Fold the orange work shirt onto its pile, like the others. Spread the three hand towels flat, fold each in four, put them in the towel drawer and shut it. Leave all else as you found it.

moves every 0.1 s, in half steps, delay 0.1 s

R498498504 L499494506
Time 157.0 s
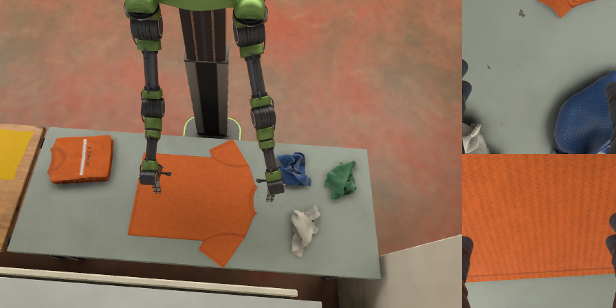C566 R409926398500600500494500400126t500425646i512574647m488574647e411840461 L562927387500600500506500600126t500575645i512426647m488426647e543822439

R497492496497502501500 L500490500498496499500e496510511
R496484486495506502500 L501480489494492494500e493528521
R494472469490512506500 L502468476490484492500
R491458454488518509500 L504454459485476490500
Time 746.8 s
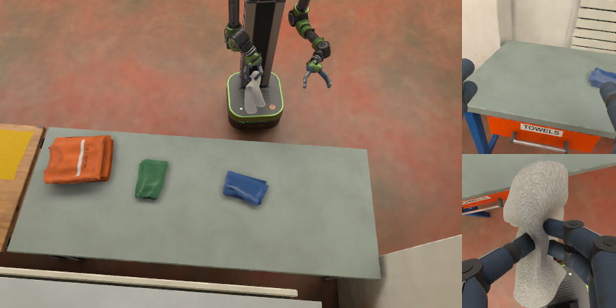C566 R540861519502590456402511518005t500490642i512512646m488512646e519877604 L630871516505514401400500495121t500570646i512432647m488432647e622879652

B512545478
B511541480
B509537482
B508533484
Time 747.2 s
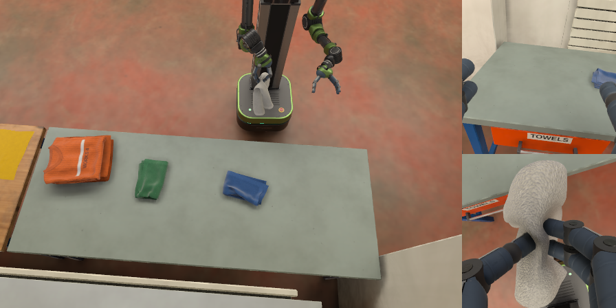C566 R551861516499590456404511524005t500490642i512512646m488512646e534877603 L641871508498514401400500502121t500570646i512432647m488432647e640879644

B507528487
B506524489
B505520491
B504515492
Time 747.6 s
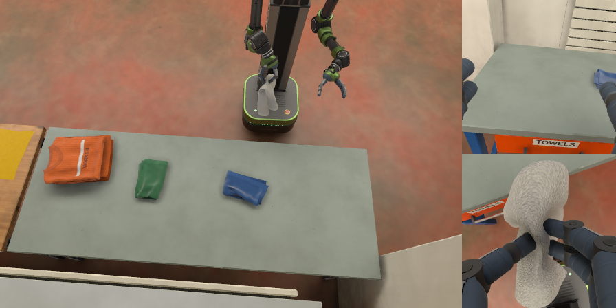C566 R557861515498590456405511528005t500490642i512512646m488512646e544877602 L647871503494514401400500506121t500570646i512432647m488432647e651879640

B503510495
B501505498
hold
hold
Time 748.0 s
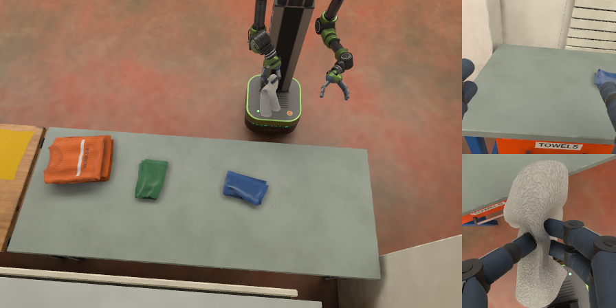C566 R560861514497590456405511529005t500490642i512512646m488512646e546877602 L649871501493514401400500507121t500570646i512432647m488432647e654879638

hold
R499498502500502500500
hold
hold
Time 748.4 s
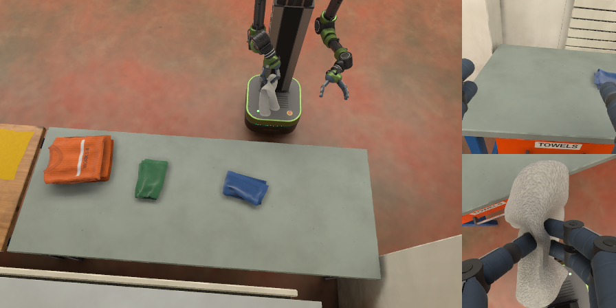C566 R559861515497590456405511529005t500490642i512512646m488512646e546877601 L648871501493514401400501507121t500570646i512432647m488432647e654879638

hold
hold
hold
hold
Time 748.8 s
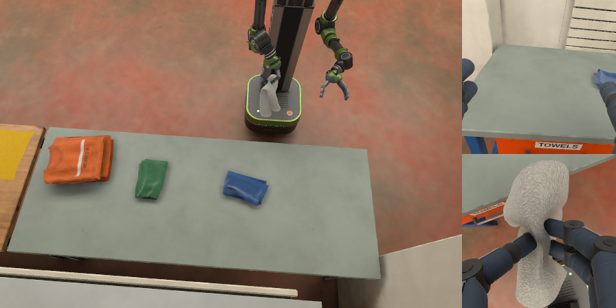C566 R559861514497590456405511530005t500490642i512512646m488512646e546877601 L649871501493514401400500507121t500570646i512432647m488432647e654879638

R499504502e501506498 L499504502e501506498
R501516503e501516498 L501516503e501518498
R501530503e501530498 L501530503e501532498
R501542503e500542500 L501542503e501544498
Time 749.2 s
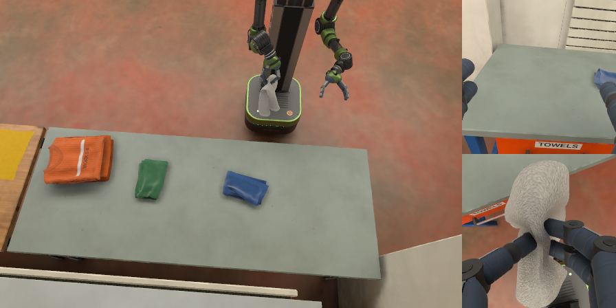C566 R559863514497590456405511530005t500490642i512512646m488512646e546880602 L649873501493514401400500507121t500570646i512432647m488432647e654881638

R499552502e500550504 L499554502e500548500
R499560502e500552509 L499562502e500550500
R499558502e501552507 L499558502e500550500
R501552503e501550503 L501552503e500550500
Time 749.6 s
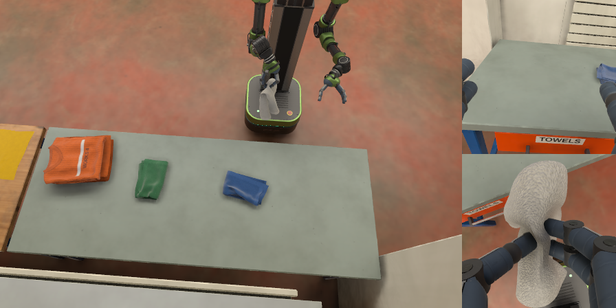C566 R559873514497590456405511530005t500490642i512512646m488512646e546889603 L649883501493514401400500507121t500570646i512432647m488432647e654890639

R501548503e500550500 L501548503e501550498
R501546503e499550497 L501546503e501550498
R501546503e499550497 L499546502e501550498
R499548502e501550498 L499546502e501550498
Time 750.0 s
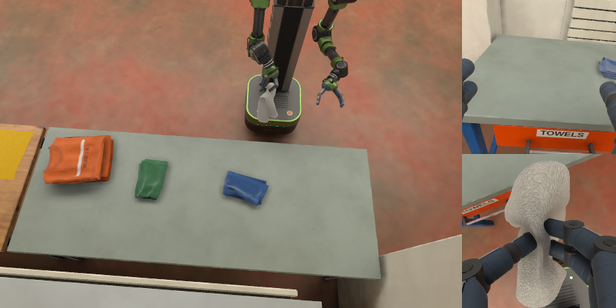C566 R559882514497590456405511530005t500490642i512512646m488512646e546898603 L649892501493514401400500507121t500570646i512432647m488432647e654899639

R499550502e500550500 L499548502e501550498
R499550502e500550500 L501548503e501550498
R501548503e501550498 L501548503e501550498
R501548503e501550498 L501550503e501550498
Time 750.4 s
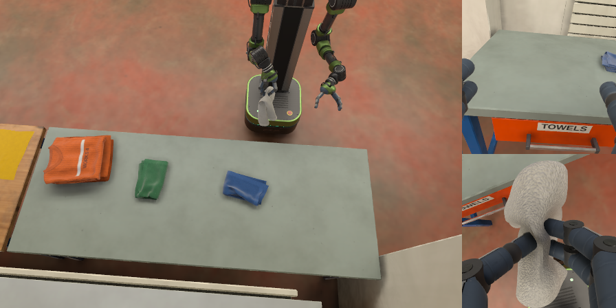C566 R559891514497590456405511530005t500490642i512512646m488512646e546907603 L649901501493514401400500507121t500570646i512432647m488432647e654908639

R501546503e501550498 L499548502e501550498
R499546502e501550498 L499548502e501550498
R499546502e499550497 L499546502e501550498
R499544502e500548496 L501544503e501550498
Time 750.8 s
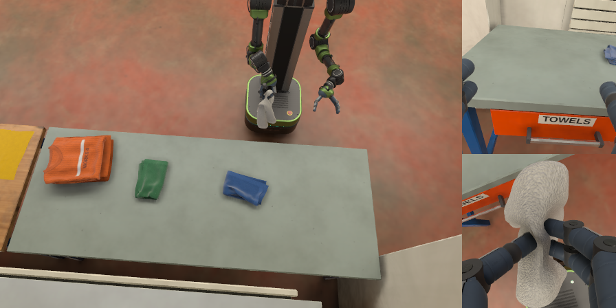C566 R559900514497590456405511530005t500490642i512512646m488512646e546916603 L649910501493514401400500507121t500570646i512432647m488432647e654917639

R501536503e500546488 L501534503e500550496
R501522503e500532488 L501522503e500536496
hold
hold
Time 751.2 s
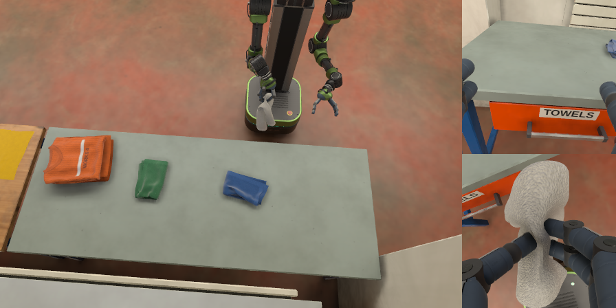C566 R559906514497590456405511530005t500490642i512512646m488512646e546922601 L649916501493514401400500507121t500570646i512432647m488432647e654924638

hold
hold
hold
L500500500
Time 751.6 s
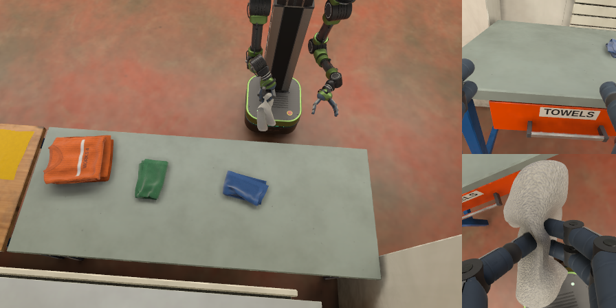C566 R559906514497590456405511530005t500490642i512512646m488512646e546922601 L649916501493514401400500507121t500570646i512432647m488432647e654924638

hold
hold
hold
hold
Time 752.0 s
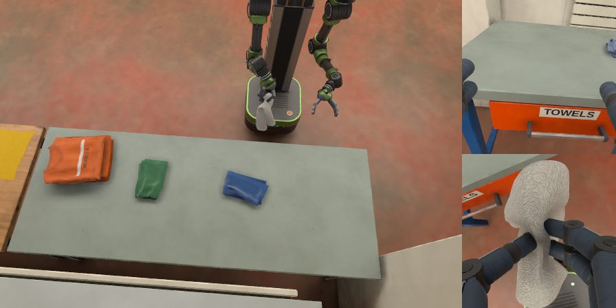C566 R559906514497590456405511530005t500490642i512512646m488512646e546922601 L649916501493514401400500507121t500570646i512432647m488432647e654924638

R496498503 L498506504501502494500
R492498502 L494516506501504485500t500494501i500504501m500504501
R485496503498502499500 L491528509502506476500t500498500i500503500m500503500
R480496503 L487536511504506468500t500496501i500504501m500504501
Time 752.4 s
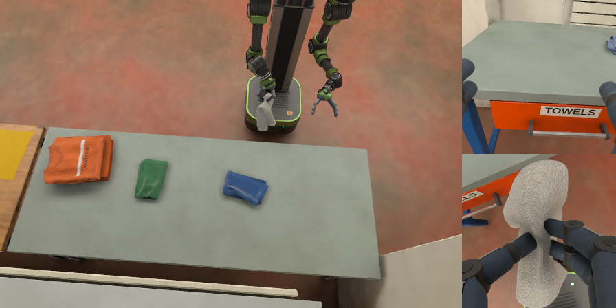C566 R558906514497590456405511530005t500490642i512512646m488512646e546922601 L648918501493515401401506508117t500567646i512433647m488433647e654924638

R477496501497502501500 L487540511504508463500t500487502i500510502m500510502
R477494501497500501500 L487542511505508462500t500497499i500503499m500503499
R478494502496500500500 L487542511505508462500
R477494504 L487542511505508462500t500501498i500500498m500500498
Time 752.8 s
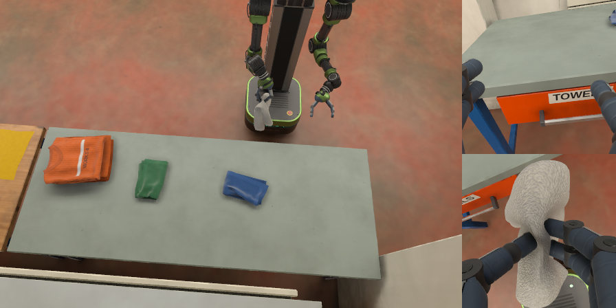C566 R554905514497589455405512530005t500490642i512512646m488512646e545922602 L646925503492519402405527513103t500560647i512440648m488440648e654924640

R477496504497502501500 L486542513504508463500t500498499i500503499m500503499
R476496503497502501500 L486542513504510463500t500495501i500504501m500504501
R477496501 L486542513505510462500t500498500i500503500m500503500
R478494502 L485542510503508461500t500495501i500504501m500505501
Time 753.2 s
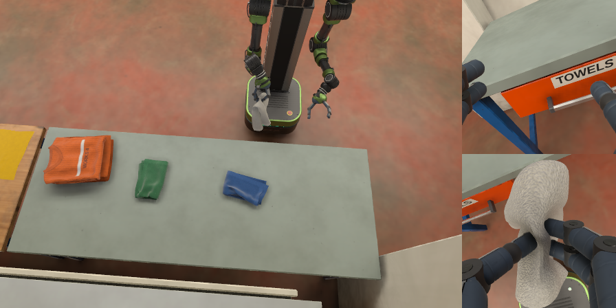C566 R550905515496588453405512530005t500490642i512512646m488512646e543922602 L643933505491523403415548519100t500559646i512442647m488442647e656923641

R478494502497502501500 L486542508503508461500t500486501i500511501m500511501
R477494504 L486542508504508463500t500497500i500504500m500504500
R477496505496502500500 L489544508504510463500t500498499i500503499m500503499
R476496507 L490546506504512463500t500500499i500501499m500501499
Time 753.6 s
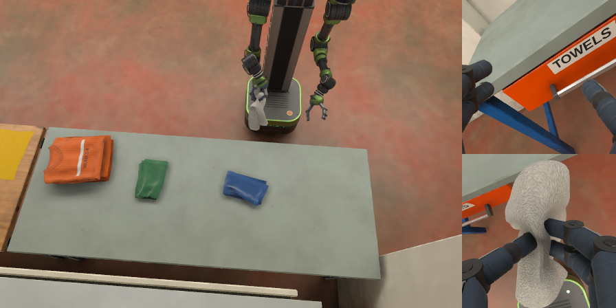C566 R546904515496588452406512531005t500490642i512512646m488512646e542922602 L641941506492527404430567525085t500551647i512449647m488449647e657923641

R476496507496500500500 L491548504504512463500t500488499i500508500m500509500
R476494507 L492548502504514463500t500496500i500505500m500505500
R476494507497500501500 L492548502504514463500i500502500m500502500
R475494509497500501500 L492550502504514463500t500493499i500508499m500507499
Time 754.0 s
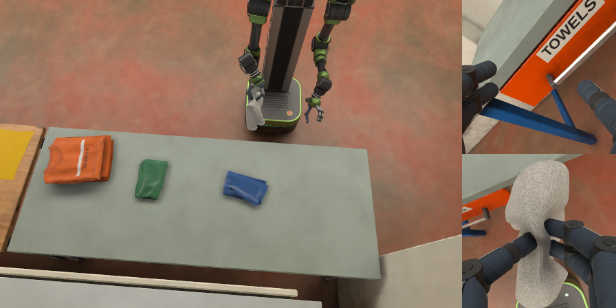C566 R542903516496587450406513530005t500490642i512512646m488512646e541922603 L639950507491531405449580531074t500545646i512454647m488454647e659924640

R475494509496500500500 L492550502504512463500t500497500i500501500m500501500
R475494509 L492550502504512463500t500490499i500506500m500507500
R476494507496502500500 L492548502504512463500t500498500i500502500m500502500
R476494507 L492548502504512463500i500504500m500504500
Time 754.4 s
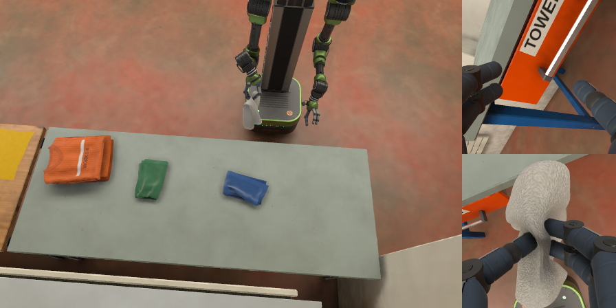C566 R537902517496586448406514530005t500490642i512512646m488512646e539923604 L638959507491535407471589536065t500540645i512458647m488458647e660924638

R476494507496500500500 L492550502504514463500
R475494509 L492548502504512463500t500500501i500503500m500503500
R480496507497500501500 L493540501504510468500t500496500
R484496505 L495530502504508477500t500499500i500501500m500501500
